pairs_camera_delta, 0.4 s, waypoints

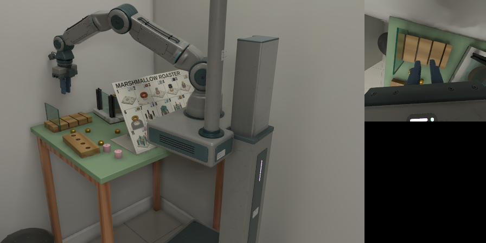R -548 -145 1549, -11 90 42, 45 -33 83, 18. Base. Camera 617, 2 -93 -37

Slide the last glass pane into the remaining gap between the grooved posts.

position x=-52 y=+39 z=-47 rotation rx=+0.7 ry=+15.5 rz=+7.8 | base forward=+0 left=+0 turn_left=+0.0
